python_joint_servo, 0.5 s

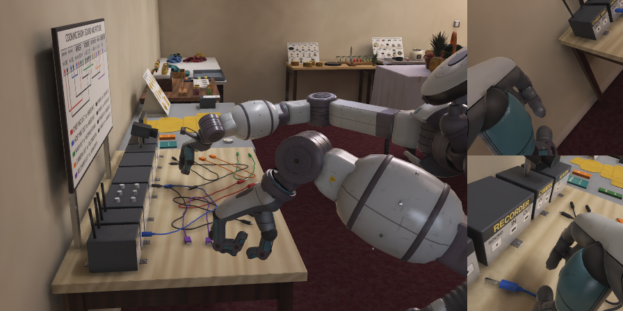R joints 128 60 -98 77 -129 75 -68, 915 -611 62, 33 5 -94, 17 -99 1, 15, tips 24 33 133, 26 83 135, 9 55 93. L joints 120 66 -63 99 84 -75 11, 783 381 232, 0 0 -100, -93 37 0, 6, tips 24 -39 133, 26 -77 135, 9 -54 93. Torso joints 290. Base. Camera 871 1211 702, -8 -95 -30, -100 9 0
right.servo_j([2.237, 1.039, -1.714, 1.341, -2.248, 1.306, -1.193])
right.gripper.move(0.015)
right.move_thumb(0.024, 0.033, 0.133)
right.move_index(0.026, 0.083, 0.135)
right.move_middle(0.009, 0.055, 0.093)
left.servo_j([2.095, 1.155, -1.105, 1.735, 1.472, -1.313, 0.186])
left.gripper.move(0.006)
left.move_thumb(0.024, -0.039, 0.133)
left.move_index(0.026, -0.077, 0.135)
left.move_middle(0.009, -0.054, 0.093)
torso.move(0.290)
base.move(0.000, 0.000, 0.000)

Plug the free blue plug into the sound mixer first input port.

right.servo_j([2.193, 0.974, -1.707, 1.233, -2.239, 1.217, -1.239])
right.gripper.move(0.016)
right.move_index(0.025, 0.083, 0.135)
right.move_middle(0.008, 0.055, 0.092)
